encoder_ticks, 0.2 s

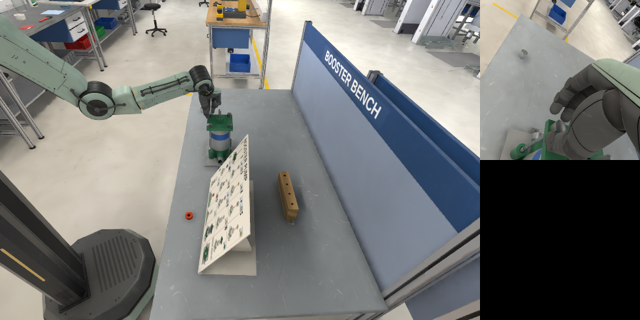R joints 10 31 70 33 -78 -55, 737 5 217, 3 4 -100, 71 71 5, 26, tips 19 34 148, 31 79 150, 8 79 150, -13 49 80. Torso joints 841. Base. Camera 317 -859 808, 42 60 -68, 84 -54 4
2165,2404,2849,2420,1156,1420,26,19,34,148,31,79,150,8,79,150,-13,49,80,841,0,0,2048

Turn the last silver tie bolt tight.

2168,2415,2882,2417,1120,1444,25,19,34,149,31,78,150,8,79,150,-13,49,79,841,0,0,2048
